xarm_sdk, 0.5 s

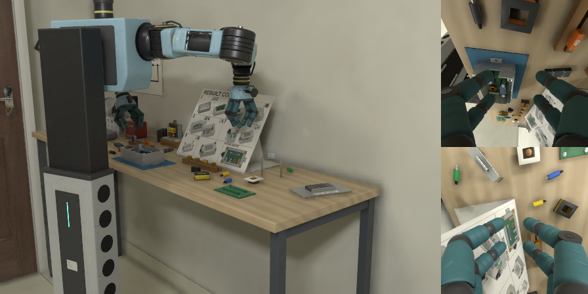R 303 -377 182, 0 0 -100, -87 49 0, 22, tips 19 -19 131, 19 19 131, -19 19 131, -19 -19 131. L 374 182 115, -17 -43 -88, 97 -25 -6, 53, tips 19 35 131, 19 -35 131, -19 -35 131, -19 35 131. Base. Camera -1197 -1167 461, 84 49 -21, 50 -86 -1
right.set_servo_cartesian([303.5, -377.4, 181.6, 179.9, 0.1, -119.1])
right.set_gripper_position(167)
right.move_thumb(18.8, -19.3, 130.7)
right.move_index(18.6, 18.8, 130.9)
right.move_middle(-18.6, 19.3, 131.5)
right.move_ring(-18.6, -19.4, 131.4)
left.set_servo_cartesian([374.2, 182.0, 115.3, -176.1, 27.6, 77.1])
left.set_gripper_position(403)
left.move_thumb(18.6, 34.5, 131.3)
left.move_index(18.6, -34.6, 130.9)
left.move_middle(-18.6, -35.0, 131.2)
left.move_ring(-18.6, 35.0, 131.3)
base.move(0.0, 0.0, 0.0)

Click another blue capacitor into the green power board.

right.set_servo_cartesian([303.0, -376.9, 181.4, 179.9, 0.1, -119.1])
right.set_gripper_position(164)
right.move_middle(-18.6, 20.0, 131.4)
right.move_ring(-18.6, -20.2, 131.3)
left.set_servo_cartesian([496.9, 266.1, 113.0, -180.5, 31.9, 114.0])
left.set_gripper_position(380)
left.move_thumb(18.6, 32.8, 131.3)
left.move_index(18.6, -32.9, 130.9)
left.move_middle(-18.6, -33.4, 131.2)
left.move_ring(-18.6, 33.4, 131.3)
